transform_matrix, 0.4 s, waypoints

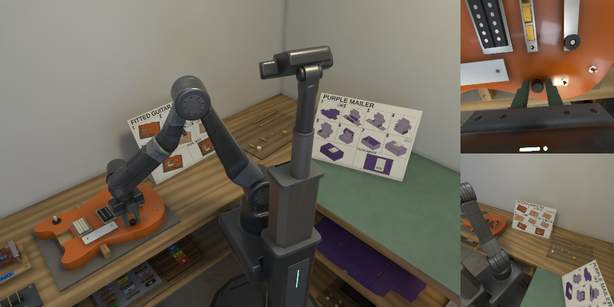R 196 445 930, 0 0 -100, 25 -97 0, 31. Base. Camera -783 451 1869, 75 -31 -59, -40 -91 -4
matrix: 0.969 0.246 0.000 0.196 0.246 -0.969 -0.001 0.445 0.000 0.001 -1.000 0.930; gripper: 0.031
base: 0.000 0.000 0.000

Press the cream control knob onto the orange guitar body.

matrix: 0.969 0.247 -0.001 0.197 0.247 -0.969 -0.002 0.444 -0.002 0.001 -1.000 0.967; gripper: 0.029
